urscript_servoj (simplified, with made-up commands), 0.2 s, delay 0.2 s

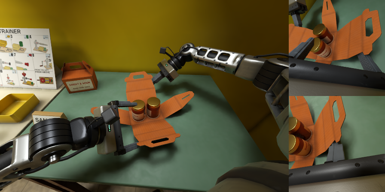R joints 75 60 -80 77 -49 67 -76, 521 -254 868, 14 75 -65, 98 -18 0, 0. L joints 52 30 -71 130 -131 51 -24, 322 -98 888, 19 -84 -51, -82 15 -55, 110. Torso joints 315. Base. Head -24 42. Camera 116 -34 1195, 68 -30 -67, -41 -91 0
right: servoj([1.3111, 1.0487, -1.3996, 1.3366, -0.8490, 1.1642, -1.3229])
right: rq_move(255)
left: servoj([0.9084, 0.5151, -1.2315, 2.2665, -2.2832, 0.8896, -0.4220])
left: rq_move(0)
set_torso([0.315])
set_base([0.000, 0.000, 0.0000])
set_head([-0.4214, 0.7308])

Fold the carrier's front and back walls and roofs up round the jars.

right: servoj([1.3270, 1.2243, -1.3787, 1.6396, -0.8680, 1.1092, -1.1876])
left: servoj([1.1067, 0.3976, -1.1550, 2.1889, -2.2335, 1.0727, -0.3816])
set_base([0.000, 0.000, -0.0002])
